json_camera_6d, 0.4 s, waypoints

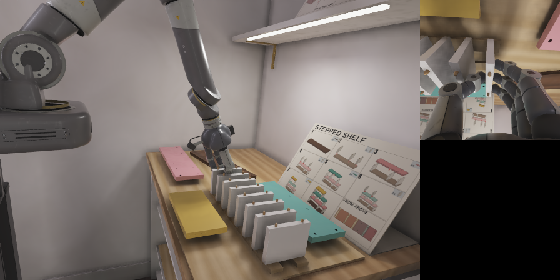R 56 108 884, 26 89 36, -33 -27 90, 11, tips 0 -20 177, 30 14 179, 0 14 179, -30 15 179. Base. Camera 419, 6 -97 -25
{"arm": {"position": [0.056, 0.108, 0.884], "rotation": [-0.906, 0.357, -0.227, -0.332, -0.268, 0.905], "gripper": 0.011, "thumb": [0.000, -0.020, 0.177], "index": [0.030, 0.014, 0.179], "middle": [0.000, 0.014, 0.179], "ring": [-0.030, 0.015, 0.179]}, "base": [0.000, 0.000, 0.000]}

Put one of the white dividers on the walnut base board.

{"arm": {"position": [0.056, 0.101, 0.882], "rotation": [-0.906, 0.357, -0.228, -0.333, -0.269, 0.904], "gripper": 0.000, "thumb": [0.000, 0.011, 0.160], "index": [0.030, -0.002, 0.172], "middle": [0.000, -0.001, 0.171], "ring": [-0.030, -0.002, 0.171]}, "base": [0.000, 0.000, 0.001]}
